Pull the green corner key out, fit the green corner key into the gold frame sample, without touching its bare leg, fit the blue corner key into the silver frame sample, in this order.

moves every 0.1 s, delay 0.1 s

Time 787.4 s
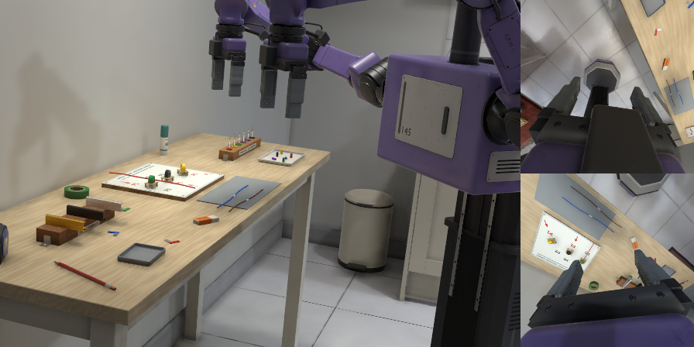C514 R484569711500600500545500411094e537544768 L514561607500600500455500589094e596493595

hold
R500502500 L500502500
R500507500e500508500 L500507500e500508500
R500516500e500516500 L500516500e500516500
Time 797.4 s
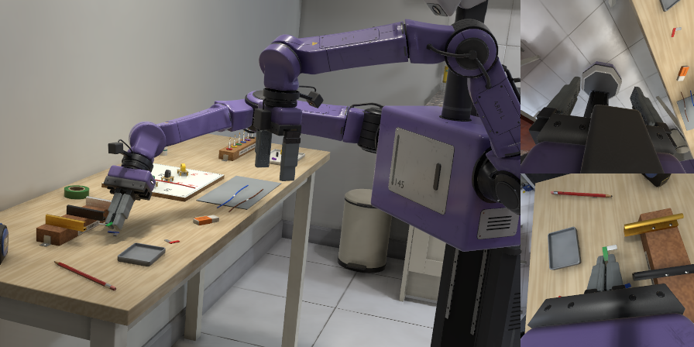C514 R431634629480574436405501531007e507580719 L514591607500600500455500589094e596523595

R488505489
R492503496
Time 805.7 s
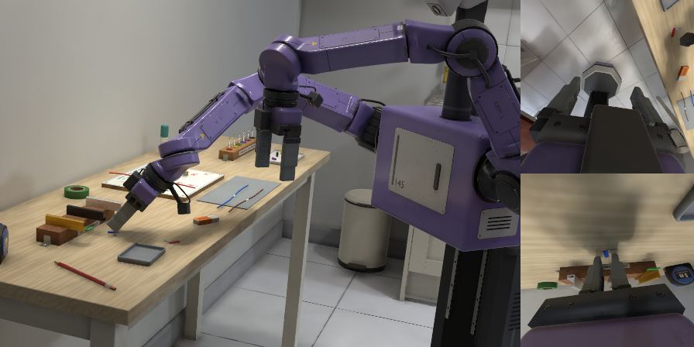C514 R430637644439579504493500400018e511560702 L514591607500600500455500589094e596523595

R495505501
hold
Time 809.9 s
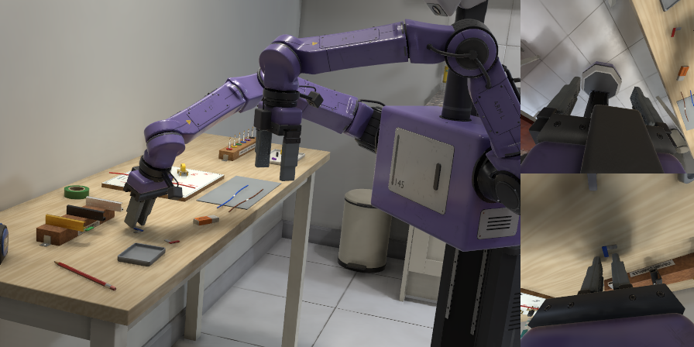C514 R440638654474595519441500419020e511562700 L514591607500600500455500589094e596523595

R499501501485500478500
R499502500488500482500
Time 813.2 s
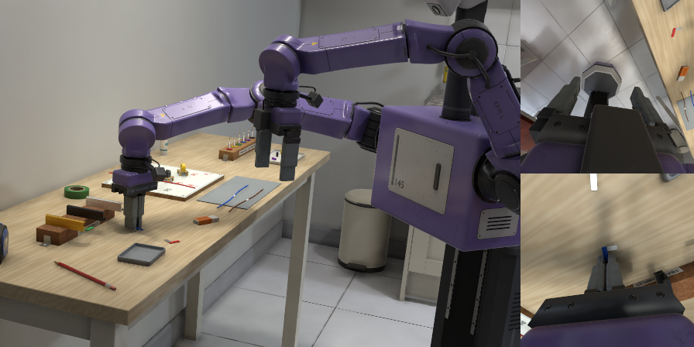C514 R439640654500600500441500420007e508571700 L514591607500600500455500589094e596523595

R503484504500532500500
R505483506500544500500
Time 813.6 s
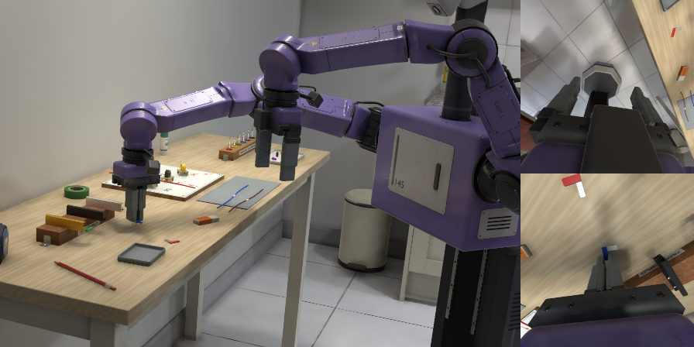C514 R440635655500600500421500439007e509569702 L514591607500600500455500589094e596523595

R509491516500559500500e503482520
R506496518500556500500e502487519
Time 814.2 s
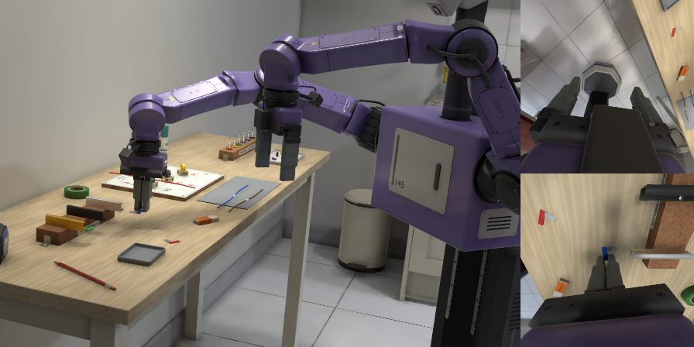C514 R443632661500600500401500517007e510563710 L514591607500600500455500589094e596523595

R491501505
R492500503
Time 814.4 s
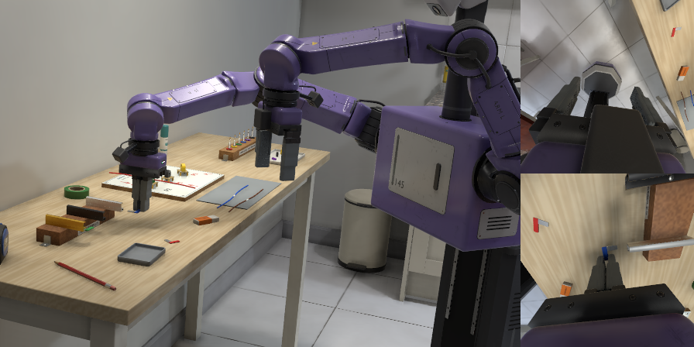C514 R442633663500600500404501529007e510563710 L514591607500600500455500589094e596523595

R494500502
R496500501
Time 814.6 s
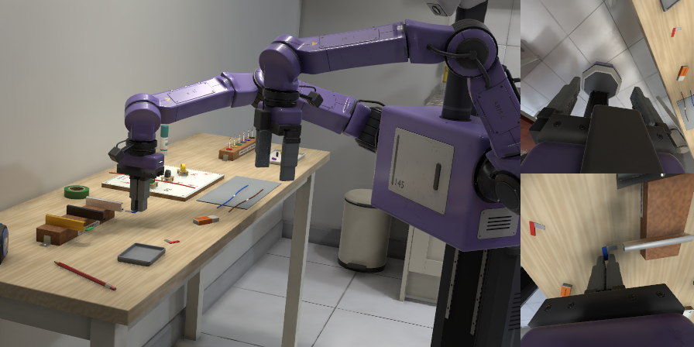C514 R441633663501600500405501531007e509564710 L514591607500600500455500589094e596523595

R498500501500500501500
hold
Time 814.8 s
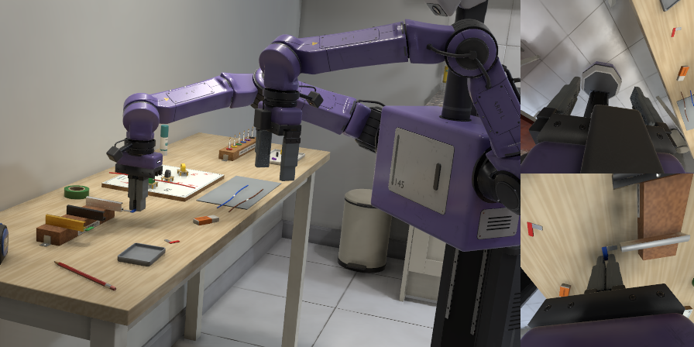C514 R440633664501600500405501532007e509565709 L514591607500600500455500589094e596523595

hold
hold
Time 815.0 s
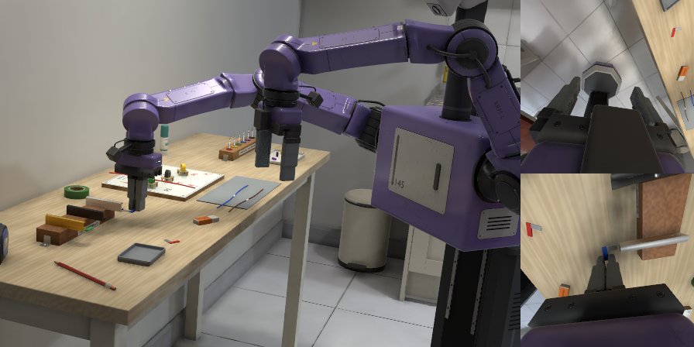C514 R440633664500600500405500532007e509565709 L514591607500600500455500589094e596523595

hold
R499500500
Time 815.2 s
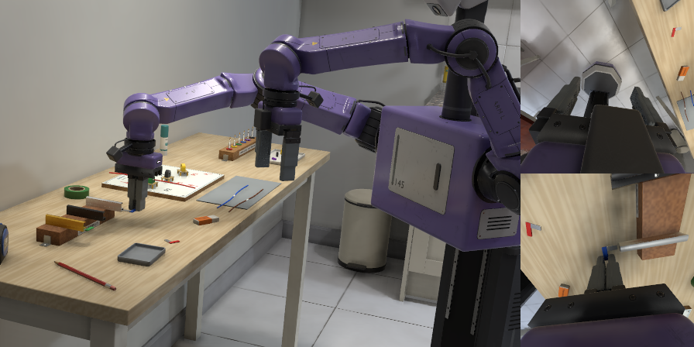C514 R440633664500600500405500531007e509564709 L514591607500600500455500589094e596523595

R499500501
R498500501
R498500501
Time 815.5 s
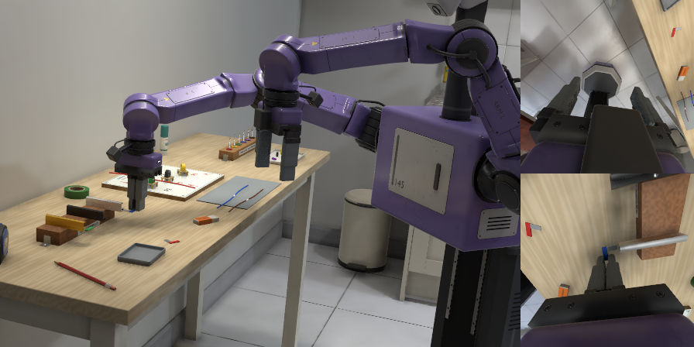C514 R439633664500600500405500532007e509565709 L514591607500600500455500589094e596523595

R498500501
R498500501
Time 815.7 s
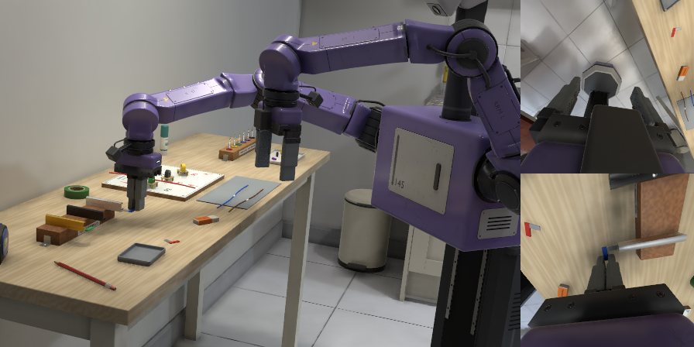C514 R439633664500600500405500532007e509565709 L514591607500600500455500589094e596523595

R498500501
R498500500
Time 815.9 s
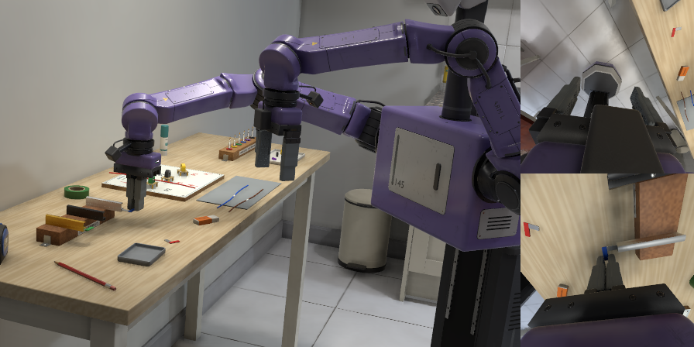C514 R439633664500600500405500532007e509565709 L514591607500600500455500589094e596523595

R498500500
hold
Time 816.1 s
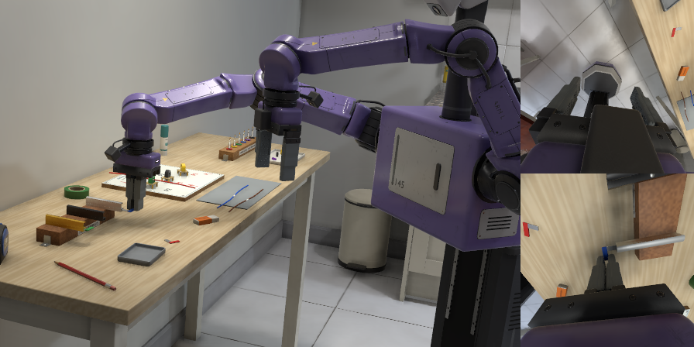C514 R438633664500600500405500531007e509565709 L514591607500600500455500589094e596523595

hold
hold
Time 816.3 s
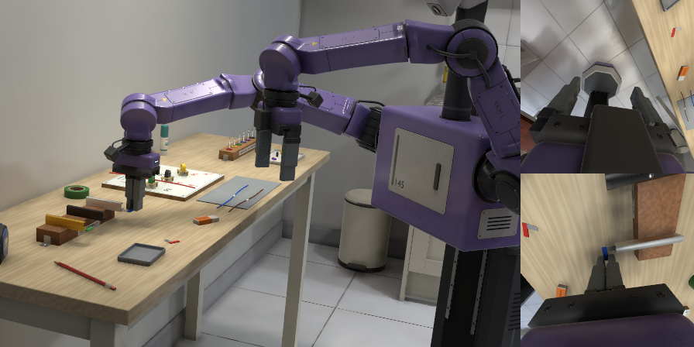C514 R438633664500600500405500532007e509565708 L514591607500600500455500589094e596523595

R498499501
R496499501
R494500502
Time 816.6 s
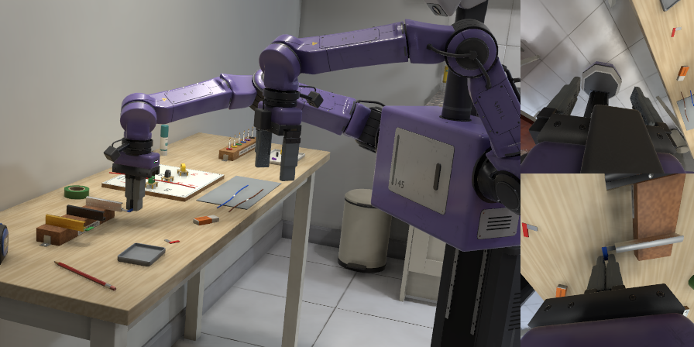C514 R438633664500600500405500531007e509566708 L514591607500600500455500589094e596523595

R492500502
R492500502
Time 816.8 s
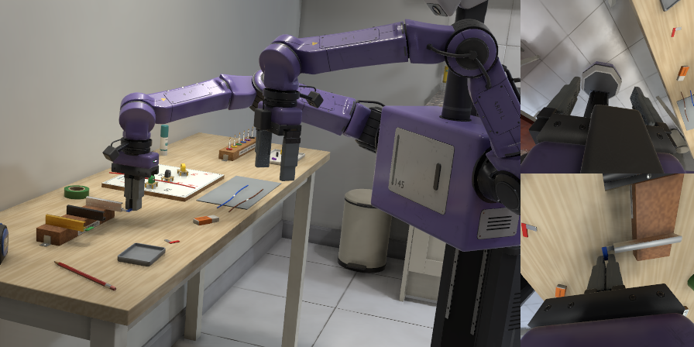C514 R437633665500600500405500531007e509566707 L514591607500600500455500589094e596523595

R492500502
R494500502
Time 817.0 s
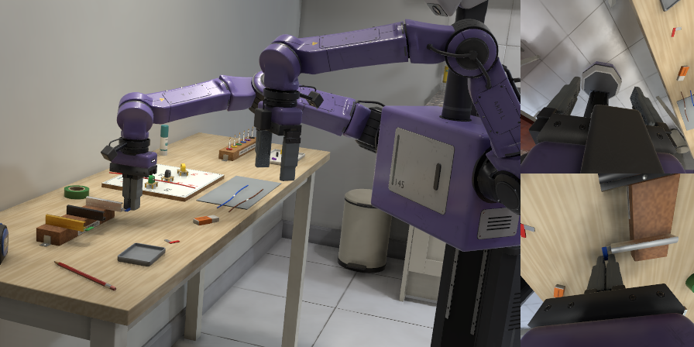C514 R436633665500600500405500531007e509567706 L514591607500600500455500589094e596523595

R495500502
hold
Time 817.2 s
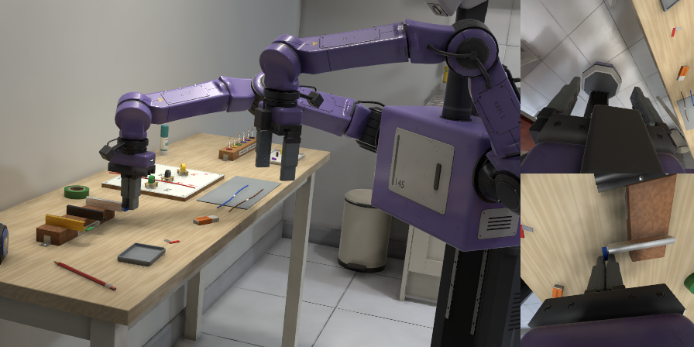C514 R435633665500600500405500531007e508568705 L514591607500600500455500589094e596523595

R497500501
R499500500
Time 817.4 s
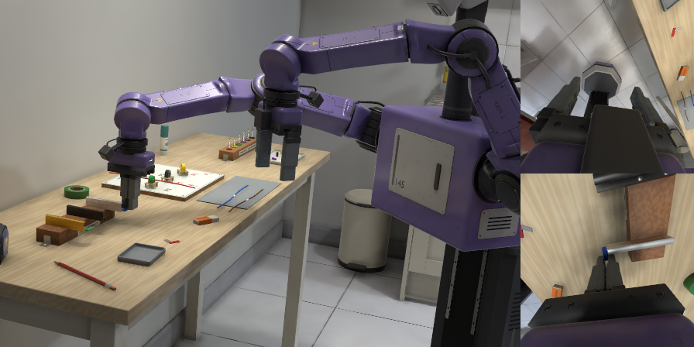C514 R435633665500600499405501531007e508568705 L514591607500600500455500589094e596523595

R500500500
hold
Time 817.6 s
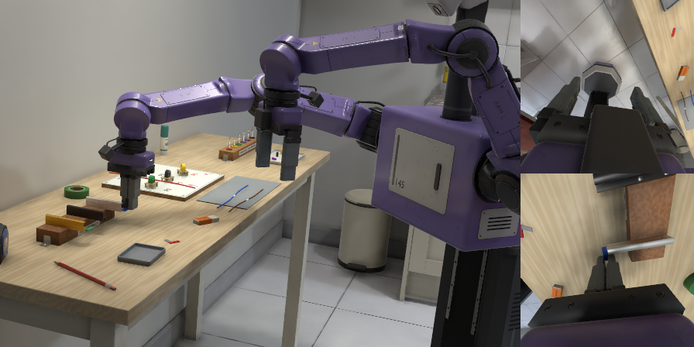C514 R435633665500600500405500531007e508568705 L514591607500600500455500589094e596523595

hold
hold
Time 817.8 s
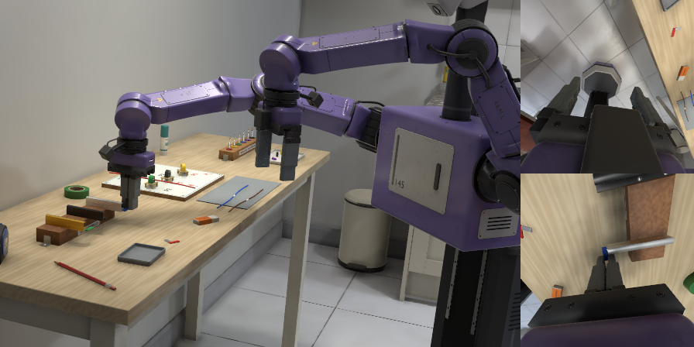C514 R435633665500600500405500531007e508568705 L514591607500600500455500589094e596523595

hold
R500500500500500500517
hold
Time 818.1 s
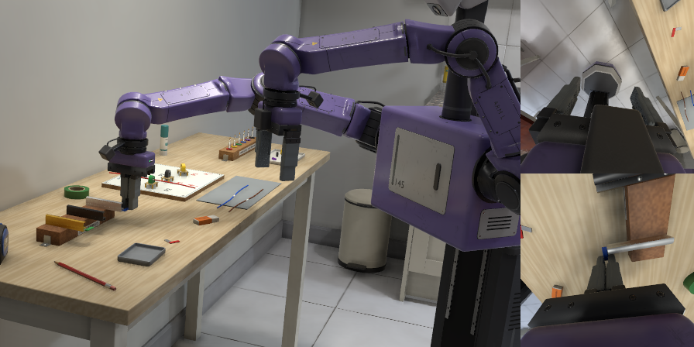C514 R435633665500600500405500531007e508568706 L514591607500600500455500589094e596523595

hold
hold
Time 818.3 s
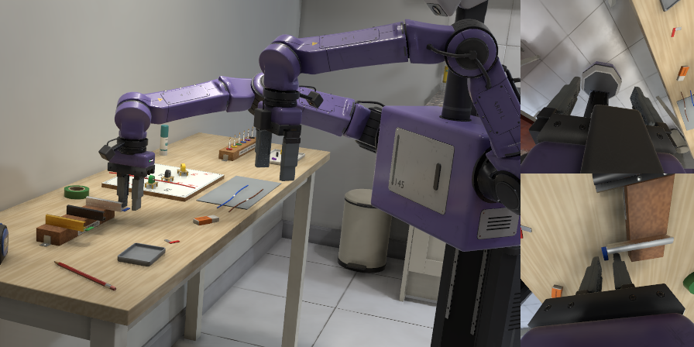C514 R435633665500600500405500531024e508568706 L514591607500600500455500589094e596523595

R501498500
R501495500
R501488501
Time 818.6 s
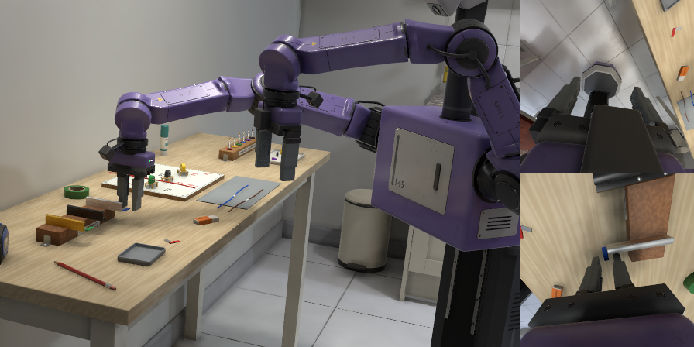C514 R435633665500600500405500531024e508568706 L514591607500600500455500589094e596523595

R501480502
R501472502
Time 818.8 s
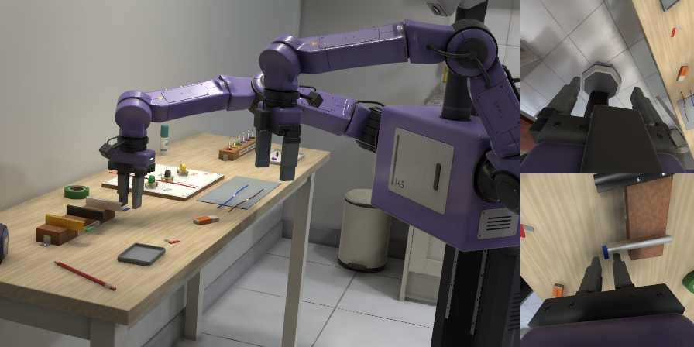C514 R435631665500600500405500531024e509567706 L514591607500600500455500589094e596523595

R503466501
R507460499
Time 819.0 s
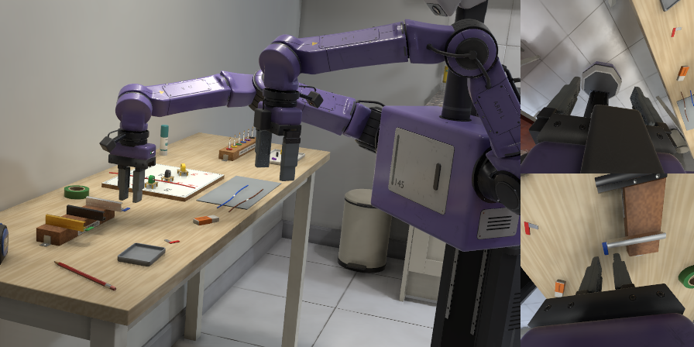C514 R436627666500600500405500531024e509565706 L514591607500600500455500589094e596523595

R512455497
R518455495
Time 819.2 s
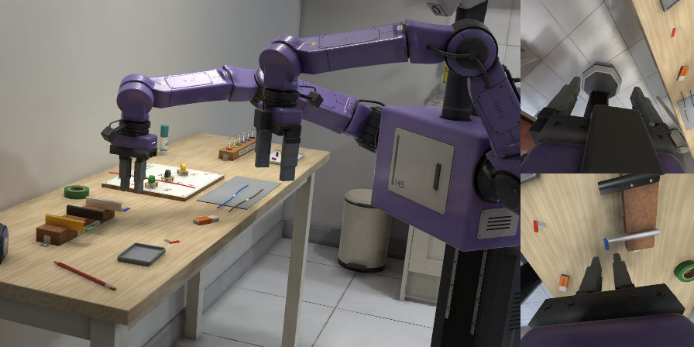C514 R436621666500600499405500531024e510563706 L514591607500600500455500589094e596523595

R522458494
R523467493
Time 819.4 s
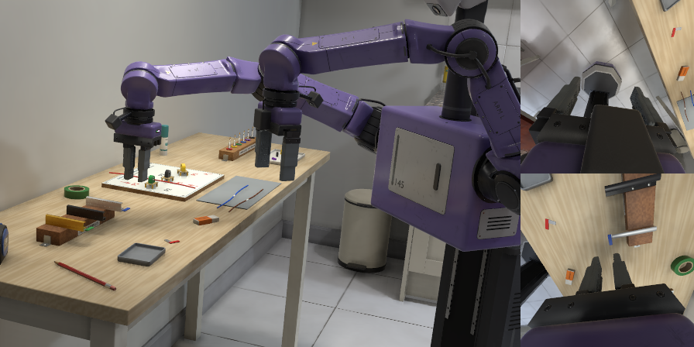C514 R439614665500600499405500531024e511559707 L514591607500600500455500589094e596523595

R520476494
R514486496
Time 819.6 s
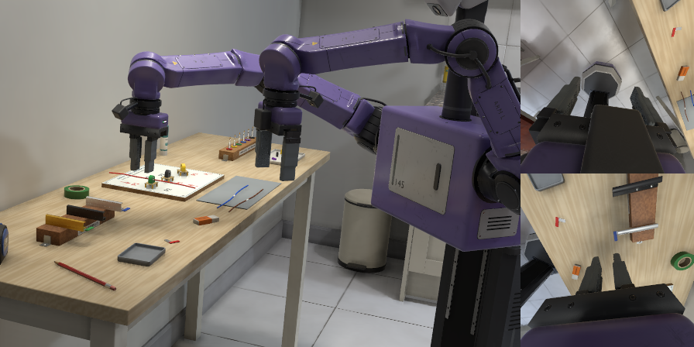C514 R442609664499600500405499531024e513555709 L514591607500600500455500589094e596523595

hold
hold
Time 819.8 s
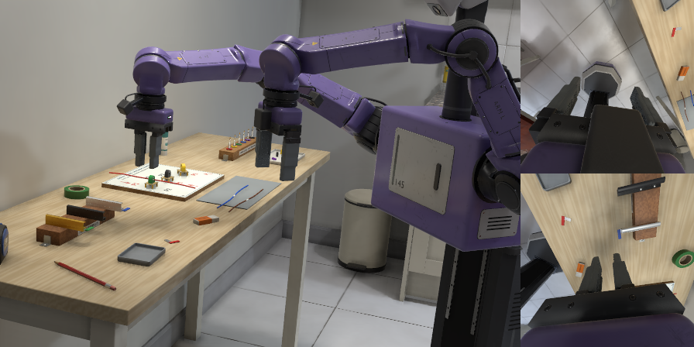C514 R445607663500600500405500531024e514553711 L514591607500600500455500589094e596523595

hold
R501499500
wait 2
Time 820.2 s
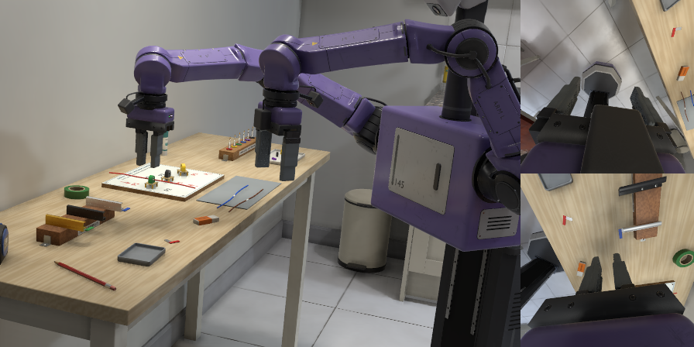C514 R445606663500600500405500531024e514552711 L514591607500600500455500589094e596523595

hold
hold
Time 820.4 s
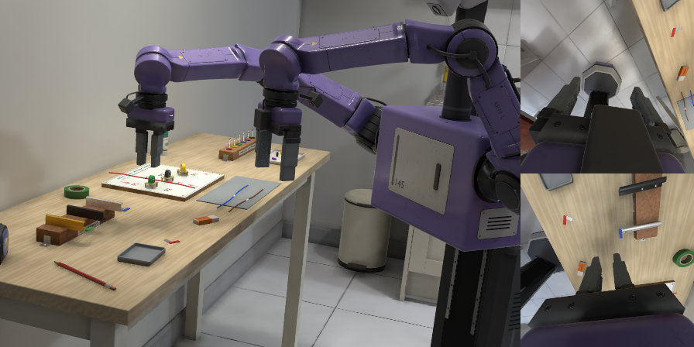C514 R445606663500600500405500531024e514552711 L514591607500600500455500589094e596523595

hold
hold
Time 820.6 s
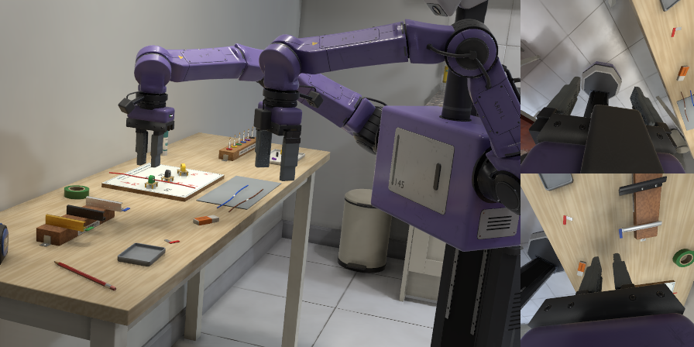C514 R445606663500600500405500531024e514552711 L514591607500600500455500589094e596523595

hold
hold
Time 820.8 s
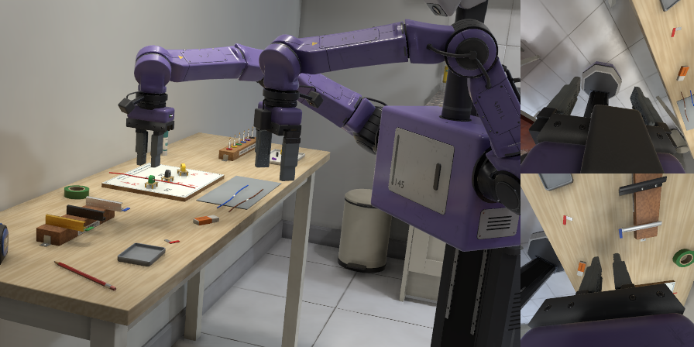C514 R445606663500600500405500531024e514552711 L514591607500600500455500589094e596523595

hold
hold
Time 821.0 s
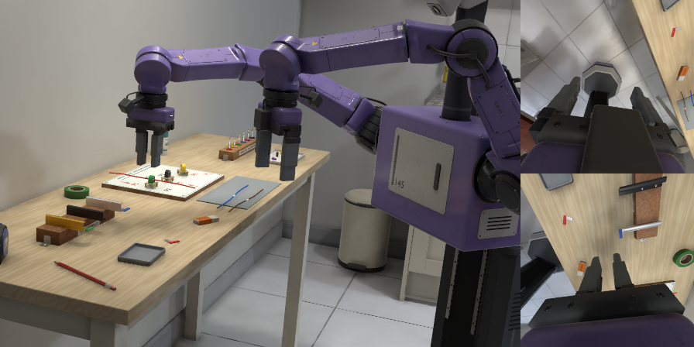C514 R445606663500600500405500531024e514552711 L514591607500600500455500589094e596523595

done
